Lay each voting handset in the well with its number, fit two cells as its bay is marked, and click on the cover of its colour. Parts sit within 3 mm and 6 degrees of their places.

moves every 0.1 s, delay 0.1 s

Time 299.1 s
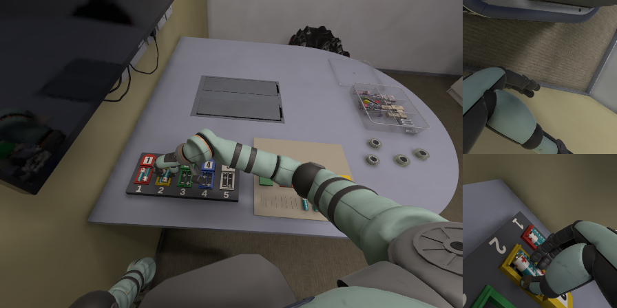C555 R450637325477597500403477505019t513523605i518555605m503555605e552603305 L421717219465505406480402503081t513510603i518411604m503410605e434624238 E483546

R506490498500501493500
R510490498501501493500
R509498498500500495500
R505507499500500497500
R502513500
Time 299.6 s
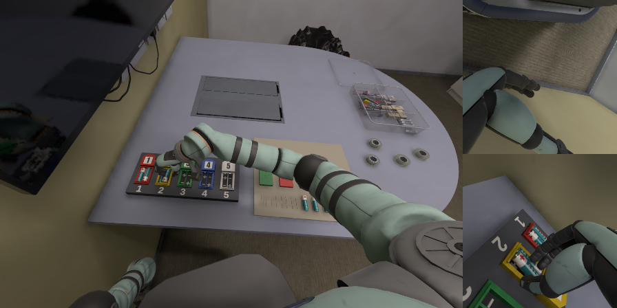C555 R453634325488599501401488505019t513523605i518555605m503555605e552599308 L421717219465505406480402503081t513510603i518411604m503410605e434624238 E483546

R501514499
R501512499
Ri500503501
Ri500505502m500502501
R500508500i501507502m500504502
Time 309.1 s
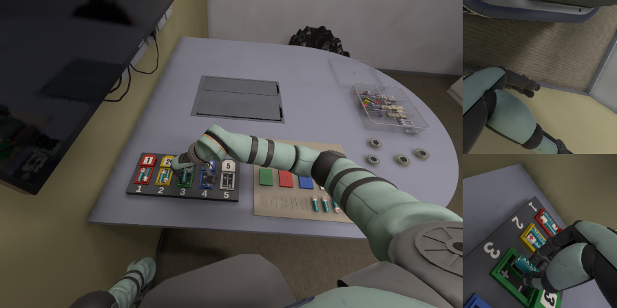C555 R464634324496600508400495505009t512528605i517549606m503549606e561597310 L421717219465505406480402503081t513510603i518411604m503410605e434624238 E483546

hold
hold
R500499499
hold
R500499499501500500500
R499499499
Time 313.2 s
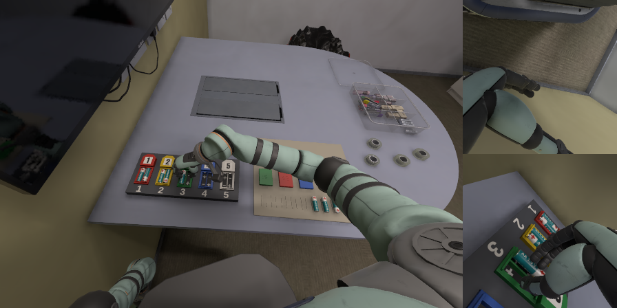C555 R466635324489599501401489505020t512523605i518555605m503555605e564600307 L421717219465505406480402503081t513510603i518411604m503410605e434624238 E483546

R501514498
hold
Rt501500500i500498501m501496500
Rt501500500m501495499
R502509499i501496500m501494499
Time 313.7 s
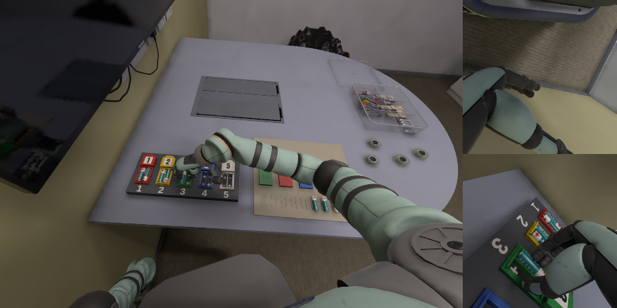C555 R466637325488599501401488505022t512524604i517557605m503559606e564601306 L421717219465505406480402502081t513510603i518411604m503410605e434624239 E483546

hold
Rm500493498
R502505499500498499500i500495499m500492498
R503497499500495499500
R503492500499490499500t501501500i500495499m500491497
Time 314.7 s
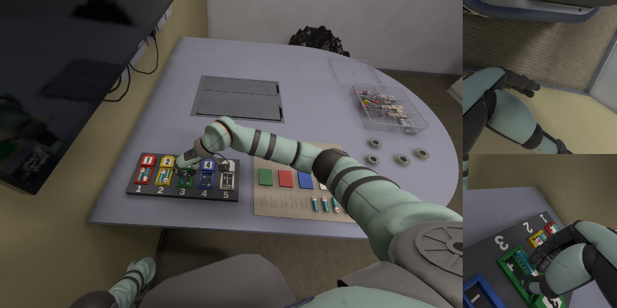C555 R467634325489599498403489478015t513524604i518552605m503551604e562595311 L421717219465505406480402503081t513510603i518411604m503410605e434624238 E483546

R500509500
R500511499500500500500
R501513499
Ri500502501
R502511500i500503502
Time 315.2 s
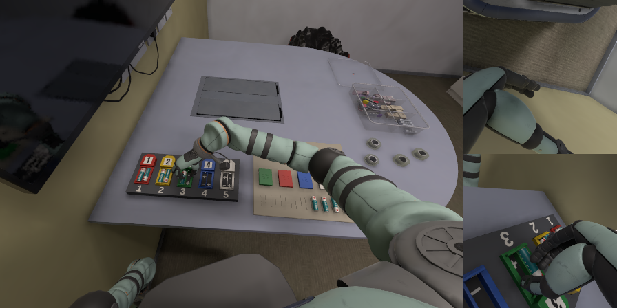C555 R466637326488599497405488472018t512524604i518553604m503555604e561596312 L421717219465505406480402502081t513510603i518411604m503410605e434624239 E483546

Rm500501502
hold
R501507500i500504502
R501500500
R497492500
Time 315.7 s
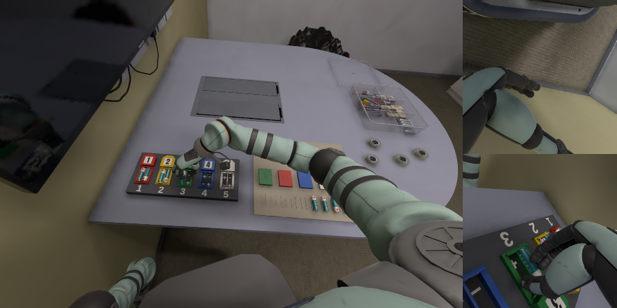C555 R466637326488599497405488472018t512524604i518554605m503555605e561596311 L421717219465505406480402502081t513510603i518411604m503410605e434624239 E483546

R489483500i499504501m501501501
R476481500i499500500m501500500
R461489501i500498499m500499499
R451496501
R448500502500501500500
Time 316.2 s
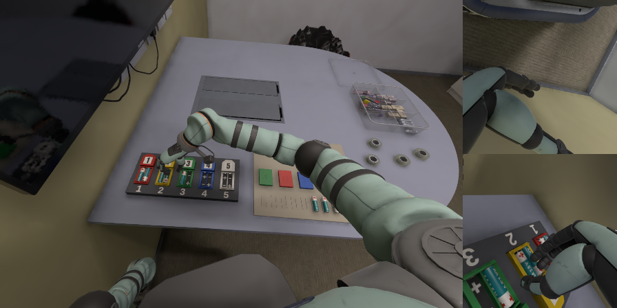C555 R454631326490599497404489473019t512524604i517556606m504555605e551592314 L421717219465505406480402503081t513510603i518411604m503410605e434624238 E483546

R456503502
R470506501
R484509500
R495510499
R500511499
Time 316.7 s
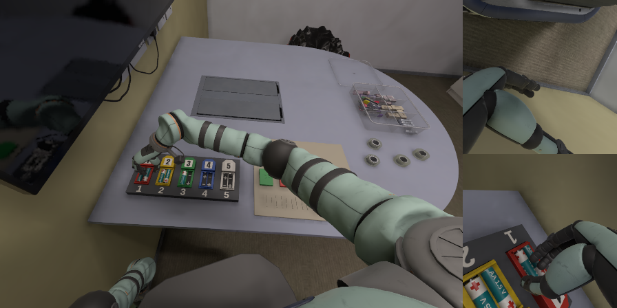C555 R436635327490599496404489473019t512524604i518555605m503555605e530589311 L421717219465505406479402502081t513510603i518411604m503410605e434624238 E483546

R501513500
R502512500
Rm500501501
R502511500i500501501
Rm500502501
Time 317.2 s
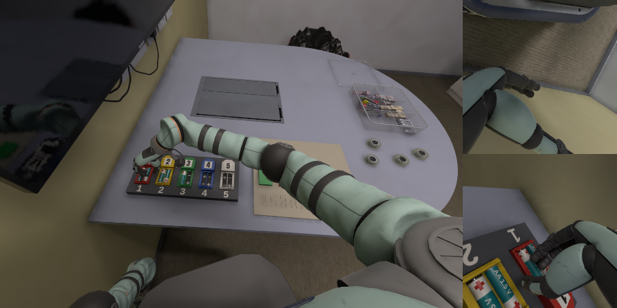C555 R436637328488599497404487473018t512524604i518554604m503554604e529591311 L421717219465505406480402502081t513510603i518411604m503410605e434624239 E483546

Ri500502502m500502502
R502508500
R502502500m500503502
R504494500
R509484499i500502501
R520480496501502499500i500501500
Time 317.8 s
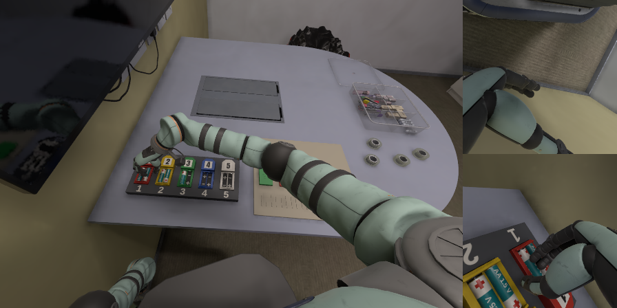C555 R437636328489599496404488473020t512524604i518556606m503556606e530590311 L421717219465505406479402503081t513510603i518411604m503410605e434624238 E483546

R534487493501503499500i500499499m500499499
R545495491500503499500
R552499491499503499500
R554500491499503499500
R554499490500504499500
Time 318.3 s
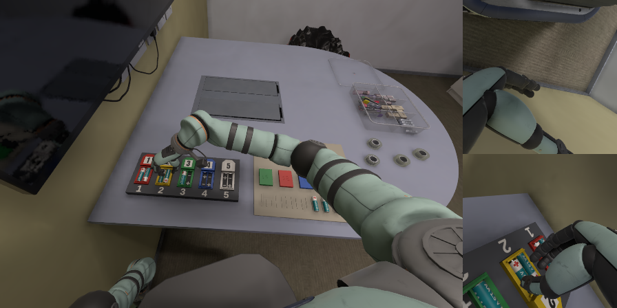C555 R456631324490600498403490478019t512524604i518555605m503556605e552592313 L421717219465505406480402503081t513510603i518411604m503410605e434624238 E483546

R554499490500504499500
R555500490499503499500e553496487
R555500490499503499500e552493484
R554499491500504499500e551491480
R554500491500504499500e549488477
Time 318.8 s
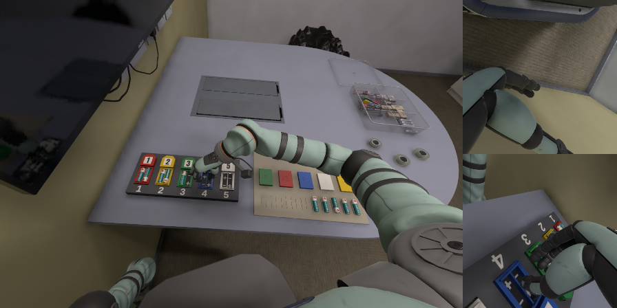C555 R485631319491600499402491485019t512524604i518555605m503556605e582592307 L421717219465505406480402503081t513510603i518411604m503410605e434624238 E483546

R554500490499504499500
R554499490499504499500
R554499491500503499500
R554500491500503498500
R554500491500504498500
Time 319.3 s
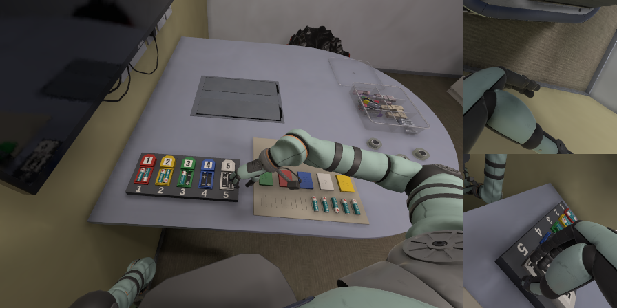C555 R514631314492600500401492493019t512524604i518555605m503556605e608583291 L421717219465505406480402503081t513510603i518411604m503410605e434624238 E483546

R554499490500504499500
R553499490500504499500
R553499491500504499500
R553499491500504499500
R552499491500503498500
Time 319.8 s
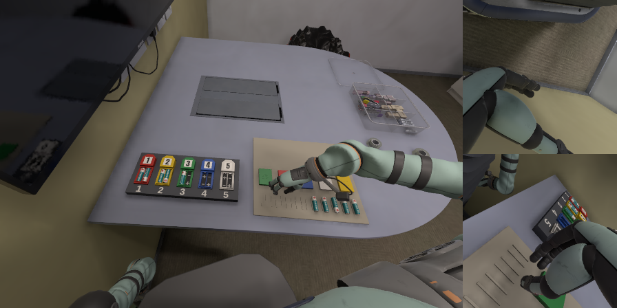C555 R544631310493600501400493500019t512524604i518555605m503556605e625561273 L421717219465505406480402503081t513510603i518411604m503410605e433624238 E483546

R551500490500503498500
R544504491500503499500
R533510493500503499500
R521513496
R509513499
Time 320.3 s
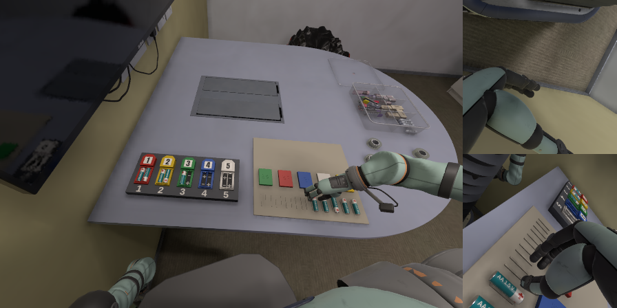C555 R568633306495600501400494506019t512524604i518555605m503556605e629550258 L421717219465505406480402503081t513510603i518411604m503410605e433624238 E483546

R501509499
hold
hold
hold
R500504498499500500500
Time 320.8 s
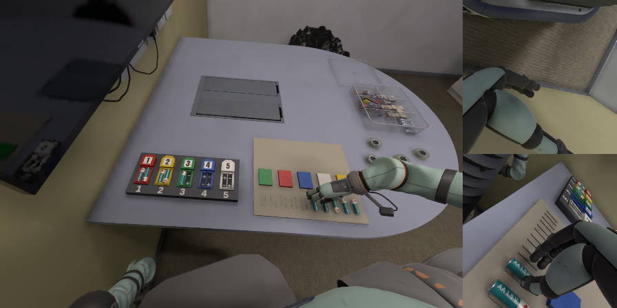C555 R571638305495600501400495506019t512524604i518555605m503556605e629553257 L421717219465505406480402503081t513510603i518411604m503410605e433624238 E483546

R500509498
R500509499
R500506499
R499502499
hold
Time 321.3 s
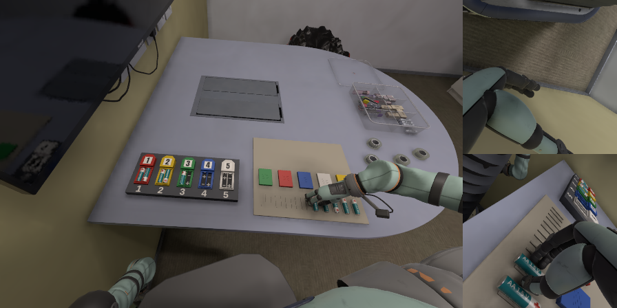C555 R571642305495600500400495506019t512524604i518555605m503556605e629556258 L421717219465505406480402503081t513510603i518411604m503410605e433624238 E483546

hold
Rt501503500i500497500m500497500
Rt500505500i500495500m500495500
R500500499t500505500i500495500m500495500
Rt500506500i500494500m500495500
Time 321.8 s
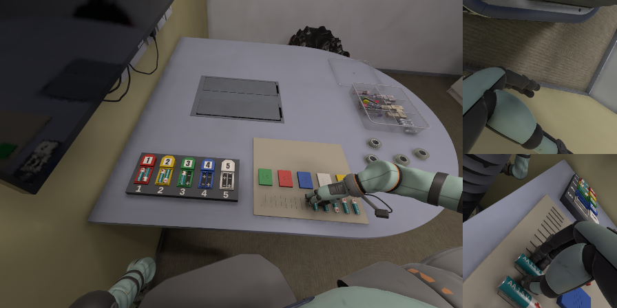C555 R571642305495600500400495506016t513524605i518552606m503552605e629556258 L421717219465505406480402503081t513510603i518411604m503410605e433624238 E483546

Rt500507500i500499500m500499500
Rt500508499
Rt500510499m500500499
Rt500511498
Rt500511499
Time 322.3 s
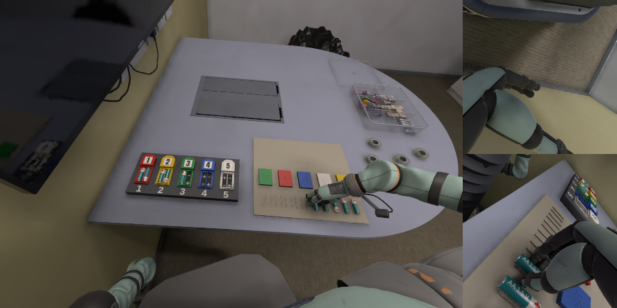C555 R571642305496600500400496506013t513526606i518552606m503552605e629556259 L421717219465505406480402503081t513510603i518411604m503410605e433624239 E483546

Rt501508498i500496499m500498500
Rt501513496i500492498m500496499
Rt501518493i499489496m500495498
Rt502519493
Ri499490496m500495498
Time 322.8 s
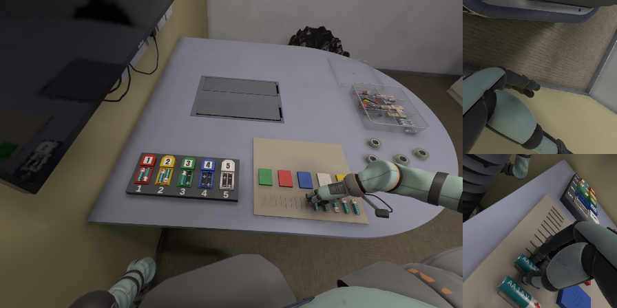C555 R571642305495600500400495506009t513528606i518550606m503551605e629556259 L421717219465505406480402503081t513510603i518411604m503410605e433624238 E483546

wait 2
R499500499
R499499499
R499497499
R499492499
R498485499
